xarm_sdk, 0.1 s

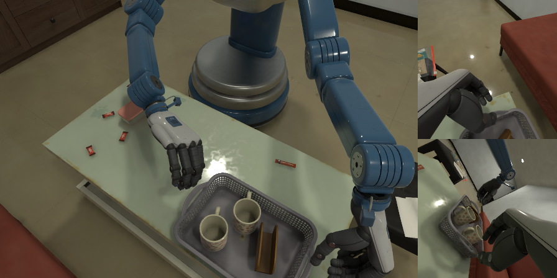R 918 348 571, 50 36 -79, -1 91 41, 31, tips 21 40 177, 30 93 178, 6 93 178, -18 94 173, -39 96 155. L 922 762 580, 42 -38 -82, 0 -91 41, 31, tips 21 -40 176, 30 -92 178, 6 -92 178, -18 -93 173, -39 -96 155. Camera 1206 648 1265, -50 -37 -78, -58 82 -2
right.set_servo_cartesian([918.4, 347.8, 570.7, 152.8, 27.2, 167.2])
right.set_gripper_position(194)
right.move_thumb(21.1, 40.4, 176.9)
right.move_index(29.6, 92.6, 178.1)
right.move_middle(5.8, 92.8, 177.7)
right.move_ring(-17.6, 93.9, 172.7)
right.move_little(-39.3, 96.3, 155.1)
left.set_servo_cartesian([922.1, 761.6, 579.8, 153.4, -22.7, 10.8])
left.set_gripper_position(193)
left.move_thumb(21.3, -40.3, 176.3)
left.move_index(29.7, -92.5, 178.0)
left.move_middle(5.6, -92.5, 178.2)
left.move_ring(-17.6, -93.4, 172.6)
left.move_little(-39.4, -96.2, 155.1)

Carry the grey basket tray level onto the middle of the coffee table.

right.set_servo_cartesian([917.7, 349.6, 566.7, 152.8, 27.2, 167.2])
right.set_gripper_position(195)
right.move_thumb(20.8, 40.6, 177.1)
right.move_index(29.6, 92.8, 178.2)
right.move_middle(5.8, 92.1, 177.8)
right.move_ring(-17.7, 93.8, 172.7)
right.move_little(-39.2, 96.1, 155.0)
left.set_servo_cartesian([921.1, 759.1, 575.8, 153.4, -22.7, 10.8])
left.move_thumb(21.5, -40.1, 176.3)
left.move_index(29.6, -92.7, 178.0)
left.move_middle(5.9, -92.4, 178.5)
left.move_ring(-17.7, -93.9, 172.6)
left.move_little(-39.3, -96.0, 155.1)
